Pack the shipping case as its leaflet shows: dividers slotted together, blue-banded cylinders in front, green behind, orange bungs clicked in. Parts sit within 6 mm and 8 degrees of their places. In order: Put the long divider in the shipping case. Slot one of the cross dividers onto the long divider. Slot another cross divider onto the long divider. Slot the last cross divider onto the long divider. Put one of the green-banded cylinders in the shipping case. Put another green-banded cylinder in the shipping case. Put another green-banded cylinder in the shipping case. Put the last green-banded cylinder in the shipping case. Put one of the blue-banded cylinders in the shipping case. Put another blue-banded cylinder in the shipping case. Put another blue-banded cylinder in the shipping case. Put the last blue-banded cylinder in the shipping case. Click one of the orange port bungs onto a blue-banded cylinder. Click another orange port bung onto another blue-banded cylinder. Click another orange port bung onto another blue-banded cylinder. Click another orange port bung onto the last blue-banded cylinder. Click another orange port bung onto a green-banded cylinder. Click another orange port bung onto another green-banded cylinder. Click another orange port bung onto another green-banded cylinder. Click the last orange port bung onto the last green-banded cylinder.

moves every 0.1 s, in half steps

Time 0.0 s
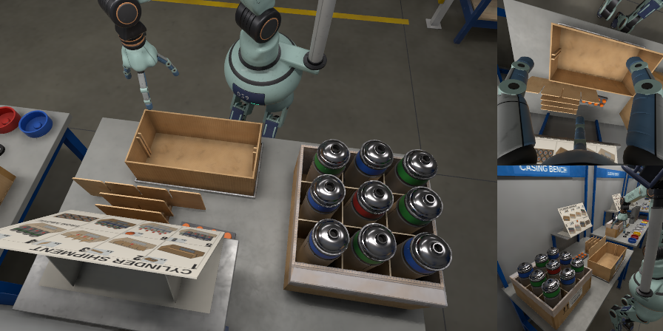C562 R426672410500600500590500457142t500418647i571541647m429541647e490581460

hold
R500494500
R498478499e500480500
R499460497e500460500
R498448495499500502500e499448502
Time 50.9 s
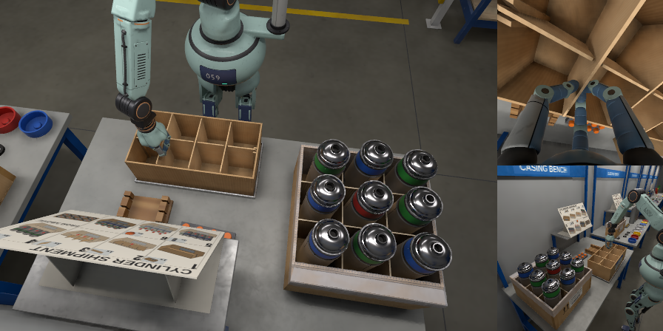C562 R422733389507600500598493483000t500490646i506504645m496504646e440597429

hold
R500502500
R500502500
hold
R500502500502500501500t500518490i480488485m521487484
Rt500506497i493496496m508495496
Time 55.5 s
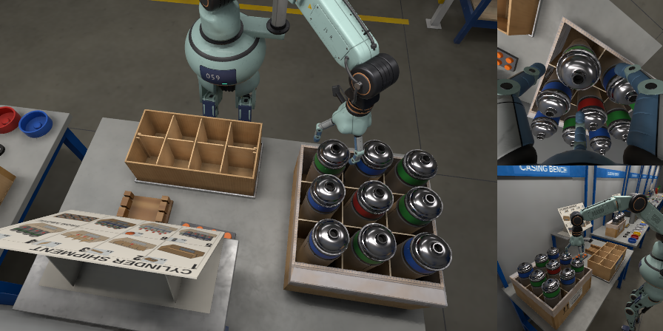C562 R562681365500600500599500484114t500435646i556533646m444532646e514598433

hold
hold
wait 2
R498516499
R496536498
R496552498
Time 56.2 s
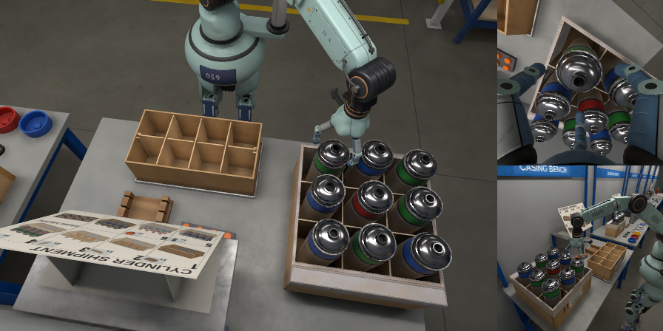C562 R562685364500600500599500484114t500435646i556533646m444532646e514599433

R496562498
R498564499
R500562500
R500550500
R499540502
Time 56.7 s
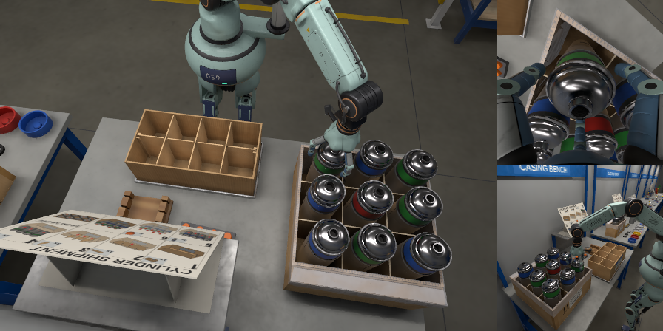C562 R561701364500600500599500484114t500435646i556533646m444532646e516605430

R500522500
hold
hold
hold
R500500500500498500500t500514500i489494500m512493500
hold
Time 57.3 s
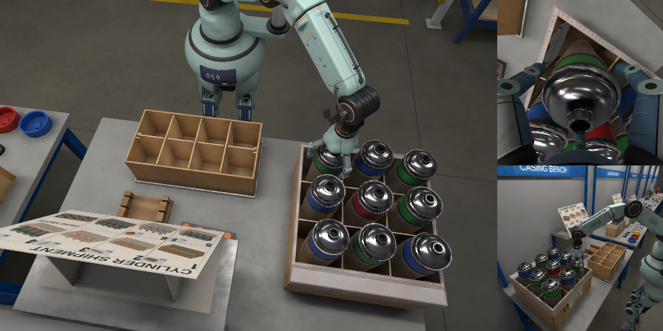C562 R561704364500600500599500485110t500437647i555532647m445532646e516606429

Ri490494500m511493500
Rt500498500i497498500m505497500
Ri494496500m506497500
Rt500508500i481489498m518490498
Rt500520499i469482494m530483494
Rt500523498i466481492m533482492
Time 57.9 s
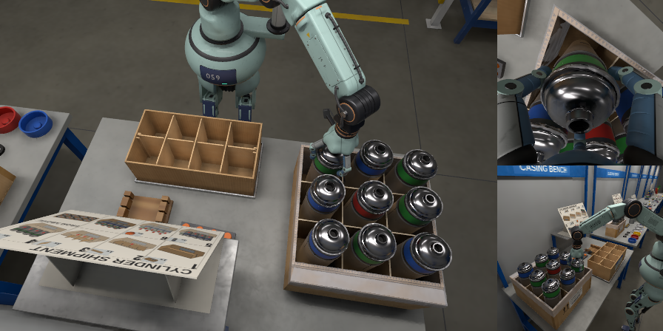C562 R562704364500600500599500485091t500445647i547526646m455525646e516606429

hold
hold
R499482502
R499462502
R500432500
R500406500
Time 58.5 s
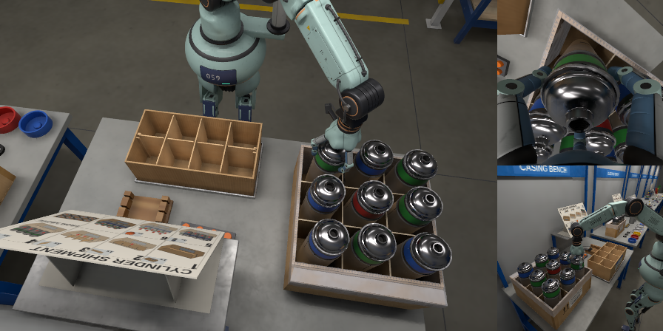C562 R562696364500600500599500485090t500445647i547526647m455524647e515603430

R499376502
R499362502
R499360502
R499362502
R495364502
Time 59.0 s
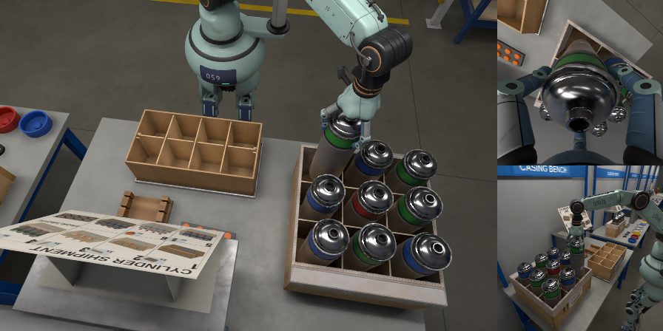C562 R562661364500600500599500485090t500445647i547526647m455524647e512595435

R481376506
R438418511
R394464518
R372488522
R371496524
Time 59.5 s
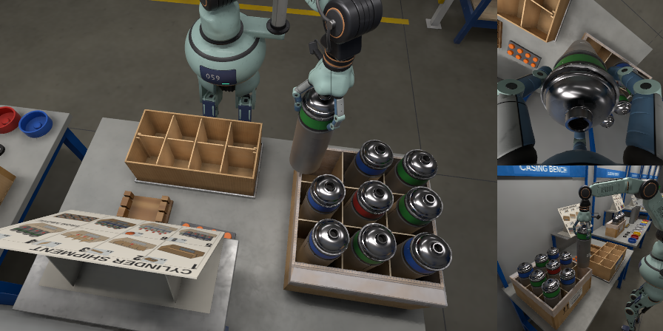C562 R542648367501600500599499485090t500445647i547526647m455524647e500581443

R374498523
R375496521501498503500
R374494523501494503500
R374498523502492501500
R375502521500490500500
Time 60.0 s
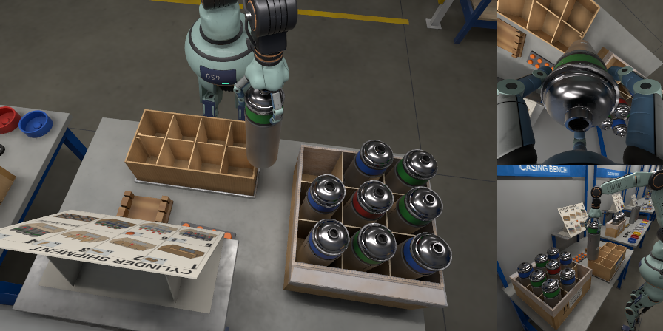C562 R505651373501600500599499489090t500445647i547526647m455524647e483570454

R375504521499486502500
R374506523501486503500
R375506524501486503500
R375508521501484503500
R377506521501486503500
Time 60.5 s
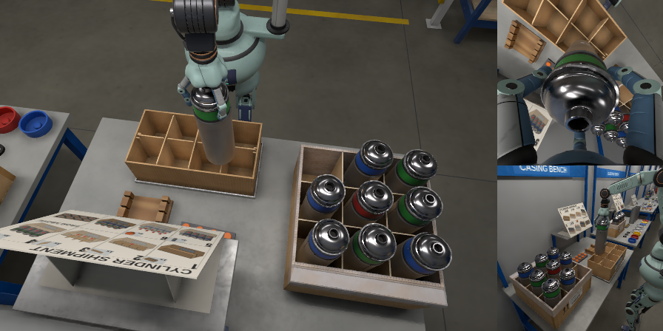C562 R471655379500600500600500504090t500445647i547526647m455524647e472566462

R377508521502488501500
R376506522500490500500
R376504522499494502500
R375504521501496503500
R376506522501496503500
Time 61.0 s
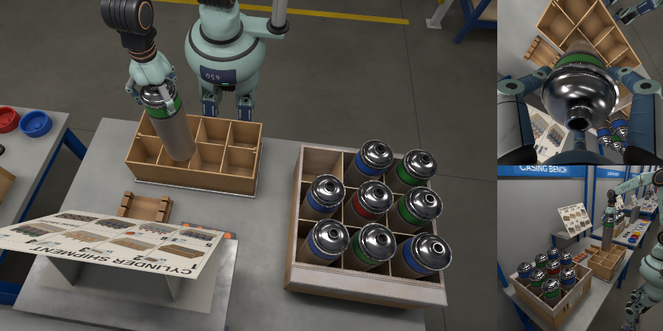C562 R437659385501600500599499511090t500445647i547526647m455524647e463566462

R376506522
R383504519
R394502518
R418500515
R445496510
